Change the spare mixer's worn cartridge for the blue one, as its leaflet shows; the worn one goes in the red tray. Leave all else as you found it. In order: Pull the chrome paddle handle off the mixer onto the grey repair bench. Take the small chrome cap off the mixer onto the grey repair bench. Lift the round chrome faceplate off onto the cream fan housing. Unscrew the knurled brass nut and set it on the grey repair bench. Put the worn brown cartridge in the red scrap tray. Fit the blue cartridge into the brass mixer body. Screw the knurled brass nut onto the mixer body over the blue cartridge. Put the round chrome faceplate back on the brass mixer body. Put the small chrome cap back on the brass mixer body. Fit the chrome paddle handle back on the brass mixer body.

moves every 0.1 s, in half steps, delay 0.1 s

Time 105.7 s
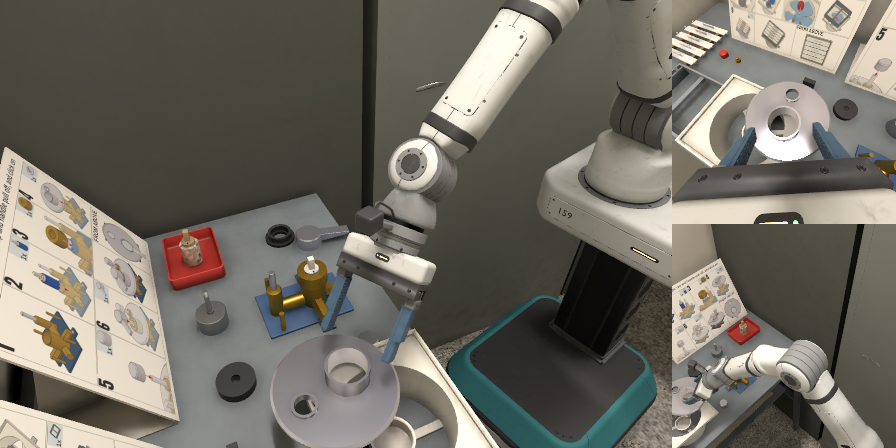C539 R502623344462574445418500557080e583517414

R490520487
R481536473
R480544470
R484528479
R491512491
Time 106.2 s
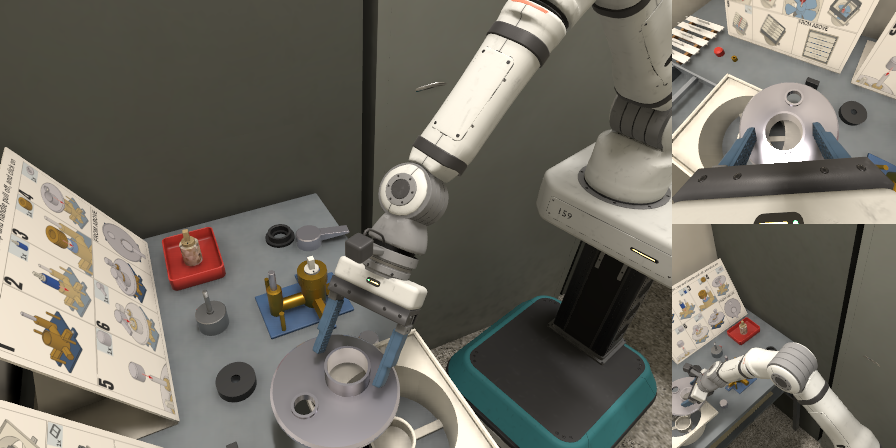C539 R499630339462575445417500556080e579523409

hold
hold
R501498502500500500460
R501498502500500500460
R500500500500500500460
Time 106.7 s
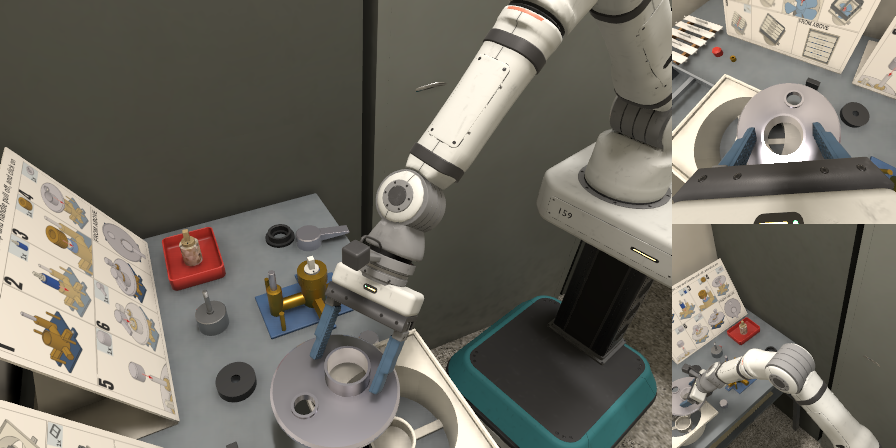C539 R499630339462575445417500556079e578524409

R500500500498500501460
R500500500500500500460
R501498502500500500460
R500498500500500500490
R500500500500500500490
